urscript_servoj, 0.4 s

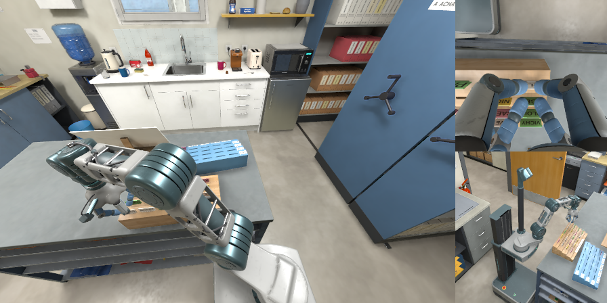R joints -56 -10 22 85 0 72 19, 320 520 155, 0 0 -100, 68 74 0, 21, tips 0 -20 157, 20 0 157, 0 20 158, -20 0 157. Torso joints 588. Base. Camera 21 156 703, 71 -6 -70, -9 -100 0
servoj([-0.9752, -0.1831, 0.3862, 1.4908, 0.0007, 1.2615, 0.3311])
rq_move(221)
set_thumb([0.000, -0.020, 0.157])
set_index([0.020, 0.000, 0.157])
set_middle([0.000, 0.020, 0.158])
set_ring([-0.020, 0.000, 0.157])
set_torso([0.588])
set_base([0.000, 0.000, 0.0000])

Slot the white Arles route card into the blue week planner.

servoj([-0.9728, -0.1816, 0.3895, 1.4945, -0.0048, 1.2539, 0.3329])
set_middle([0.000, 0.021, 0.158])
set_base([0.000, 0.000, 0.0002])
